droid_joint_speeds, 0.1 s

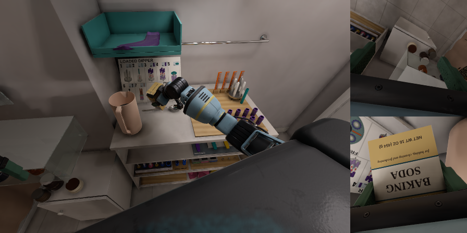R joints 56 21 -39 77 32 -59 -14, 676 -166 189, 71 23 -66, -57 74 -35, 87. L joints 83 70 -67 119 -90 101 -131, 368 348 281, 0 0 -100, 0 100 0, 110. Torso joints 515. Base. Camera 90 -30 642, 65 -26 -71, -37 -93 0

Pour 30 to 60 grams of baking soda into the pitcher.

[0.46, -0.49, -0.32, -0.23, -1.16, -0.58, 0.57, 0.23, 0.00, 0.00, 0.00, 0.00, 0.00, 0.00, 0.00, 0.00, 0.000, 0.000, 0.000, 0.00]
